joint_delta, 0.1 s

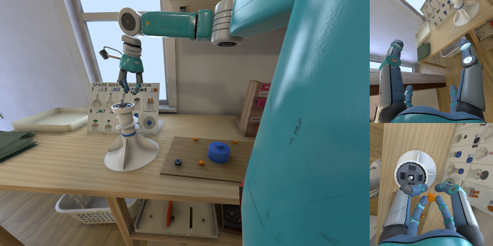R joints 68 65 -59 81 -97 77 -61, 582 -375 275, 27 6 -96, 2 -100 -6, 25, tips 0 -19 123, 18 0 123, 0 19 124, -19 0 123. L joints 0 100 22 143 -94 37 -69, 383 254 457, 70 -53 -48, -66 -74 -15, 126, tips 0 73 123, 73 0 123, 0 -73 123, -73 0 123. Torso joints 544. Base. Head -57 26. Camera 127 -77 370, 50 -75 -43, -83 -55 0

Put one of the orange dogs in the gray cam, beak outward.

R531451495499462503636497t500500500i500500500m500496499r503500499 B500500500
